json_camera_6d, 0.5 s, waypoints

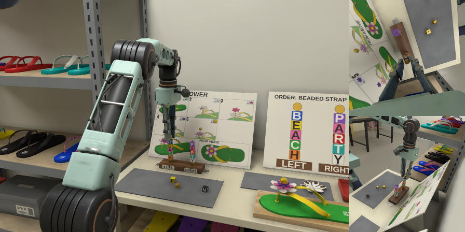R -17 67 1124, 2 96 28, -44 26 -86, 23. Base. Camera 502, -3 -96 -27
{"arm": {"position": [-0.017, 0.067, 1.124], "rotation": [0.899, 0.100, -0.425, -0.436, 0.258, -0.862], "gripper": 0.023}, "base": [0.000, 0.000, 0.000]}

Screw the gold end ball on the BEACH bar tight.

{"arm": {"position": [-0.016, 0.067, 1.124], "rotation": [0.792, -0.183, 0.583, 0.611, 0.203, -0.766], "gripper": 0.023}, "base": [0.000, 0.000, 0.000]}
